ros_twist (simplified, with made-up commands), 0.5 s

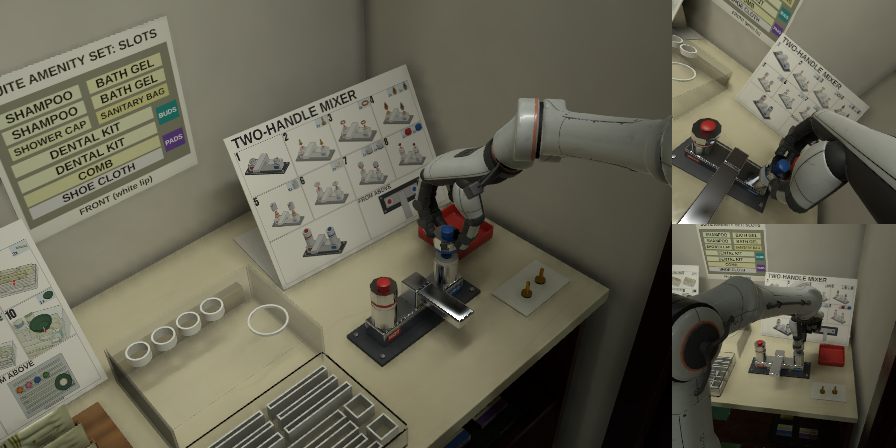R 616 -128 146, 0 1 -100, 100 -1 0, 37, tips 22 37 176, 34 97 178, 9 94 178, -14 61 79, -31 60 72. Base. Camera -11 595 964, 61 -47 -64, -64 -76 -6

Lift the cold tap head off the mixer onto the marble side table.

twist: {linear: {x: 0.111, y: 0.054, z: 0.026}, angular: {x: 0.00, y: 0.00, z: 0.02}}
gripper: {position: 0.021}
thumb: {thumb_x: 0.000, thumb_y: 0.000, thumb_z: 0.000}
index: {index_x: 0.000, index_y: 0.000, index_z: 0.000}
middle: {middle_x: 0.000, middle_y: 0.000, middle_z: 0.000}
ring: {ring_x: 0.000, ring_y: 0.000, ring_z: 0.000}
little: {little_x: 0.000, little_y: 0.000, little_z: 0.000}
cmd_vel: {linear: {x: 0.000, y: 0.000}, angular: {z: 0.000}}
